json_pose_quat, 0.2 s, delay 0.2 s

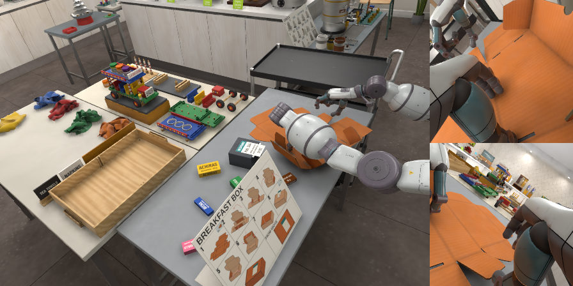R 917 -192 69, 41 15 -90, 83 34 44, 42, tips 15 14 146, 22 99 147, 8 54 93. L 914 49 23, 10 -4 -99, 21 98 -2, 78, tips 21 -7 153, 29 -104 154, 6 -105 155. Base. Camera 383 1022 959, 58 -50 -64, -72 -69 -11
{"right": {"position": [0.917, -0.192, 0.069], "rotation": [0.130, 0.546, 0.807, 0.182], "gripper": 0.042, "thumb": [0.015, 0.014, 0.146], "index": [0.022, 0.099, 0.147], "middle": [0.008, 0.054, 0.093]}, "left": {"position": [0.914, 0.049, 0.023], "rotation": [0.050, 0.103, 0.993, -0.014], "gripper": 0.078, "thumb": [0.021, -0.007, 0.153], "index": [0.029, -0.104, 0.154], "middle": [0.006, -0.105, 0.155]}, "base": [0.000, 0.000, 0.000]}

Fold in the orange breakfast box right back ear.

{"right": {"position": [0.926, -0.173, 0.090], "rotation": [0.130, 0.550, 0.803, 0.190], "gripper": 0.036, "thumb": [0.033, 0.020, 0.144], "index": [0.022, 0.099, 0.146], "middle": [0.008, 0.054, 0.094]}, "left": {"position": [0.915, 0.051, 0.001], "rotation": [0.049, 0.103, 0.993, -0.010], "gripper": 0.073, "thumb": [0.021, -0.012, 0.153], "index": [0.030, -0.105, 0.154]}, "base": [0.000, 0.000, 0.002]}
